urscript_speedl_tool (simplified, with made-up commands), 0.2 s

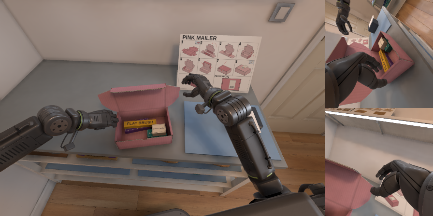R 86 382 411, -52 71 48, -4 -58 82, 30, tips 13 18 105, 17 60 105, 4 61 105, -11 60 102, -23 62 92. L -215 505 322, -5 92 39, -96 5 -26, 28, tips 13 -18 105, 18 -59 105, 4 -59 105, -11 -60 102, -23 -62 92. Base. Head -11 50. Camera 622, 0 77 64, 100 0 0

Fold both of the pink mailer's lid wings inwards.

right: speedl(in_tool([-0.015, 0.015, 0.005, 0.17, 0.13, 0.17]), a=5)
right: rq_move(174)
right: set_thumb([0.000, 0.002, 0.000])
right: set_index([0.000, -0.002, 0.000])
right: set_middle([0.000, -0.008, 0.000])
right: set_ring([0.000, 0.000, 0.000])
right: set_little([0.000, 0.000, 0.000])
left: speedl(in_tool([-0.049, 0.041, -0.033, -0.02, 0.32, -0.60]), a=5)
left: rq_move(168)
left: set_thumb([0.000, 0.000, 0.000])
left: set_index([0.000, 0.000, 0.000])
left: set_middle([0.000, 0.000, 0.000])
left: set_ring([0.000, 0.000, 0.000])
left: set_little([0.000, 0.000, 0.000])
set_base([0.000, 0.000, 0.00])
set_head([0.00, 0.00])
